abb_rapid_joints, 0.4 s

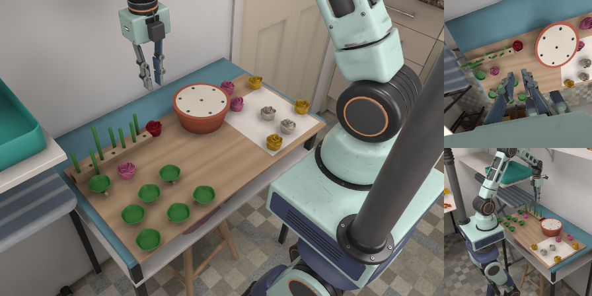R joints -8 31 8 96 -6 54 18, 527 121 1031, -1 -1 -100, 0 -100 1, 21. Torso joints 428. Base. Camera -146 531 1586, 50 -49 -72, -67 -74 3
MoveAbsJ [-7.8,31.3,8.2,95.8,-5.8,54.0,18.5], vmax, fine, tool0;
g_MoveTo 21.2;
Set_torso [428.3];
Set_base [0.0,0.0,0.0];

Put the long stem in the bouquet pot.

MoveAbsJ [-17.1,41.0,8.3,82.2,-6.8,57.5,27.2], vmax, fine, tool0;
